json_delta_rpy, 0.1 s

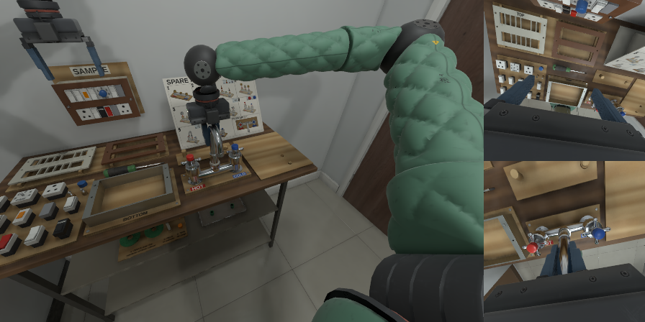R 615 -134 999, 0 0 -100, 1 -100 0, 21. L 828 186 1176, 0 0 -100, 0 -100 0, 110. Base. Head -23 38. Camera 143 -35 1293, 72 -31 -62, -39 -92 0

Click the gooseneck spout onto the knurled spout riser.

{"right": {"position": {"x": -0.2, "y": 0.1, "z": -0.8}, "grip": 0.32}}
